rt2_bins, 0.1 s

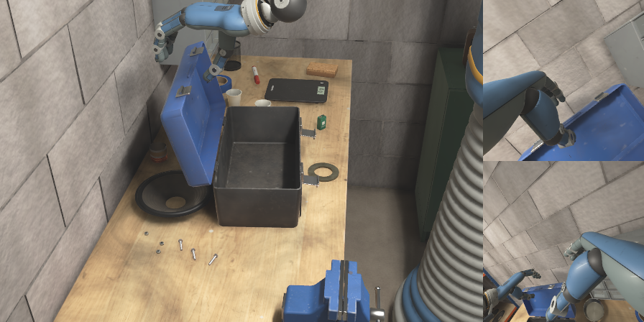R 783 -273 561, 28 83 -48, 96 -23 17, 154, tips 26 -17 196, 37 167 199, 7 168 200, -22 168 194. L 985 85 379, 46 -16 -87, -82 29 -49, 95, tips 27 -15 198, 37 -136 200, 7 -135 200, -22 -136 194. Camera 913 1467 994, -3 -83 -56, -100 6 -3

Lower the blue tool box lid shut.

0 128 128 128 128 128 128 0 128 128 128 128 128 128 128 128 128 128 128 128 135 128 119 129 130 128 95 128 126 128 128 128 128 128 128 128 128 128 128
